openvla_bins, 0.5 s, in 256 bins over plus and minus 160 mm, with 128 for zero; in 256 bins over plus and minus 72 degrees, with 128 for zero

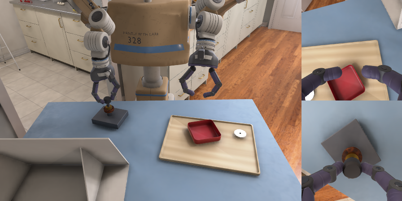R -172 -7 916, 5 83 56, -83 34 -43, 24, tips 0 -20 145, 0 20 146. L 153 -11 738, -13 99 3, -95 -13 28, 27, tips 0 22 130, 0 -21 131. Base. Camera 609, -5 -82 -56

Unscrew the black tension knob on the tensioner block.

128 128 128 129 146 141 67 128 111 133 128 151 136 128 128 128 128 128 128 53 128 128 128 128 128 128 128 128 128
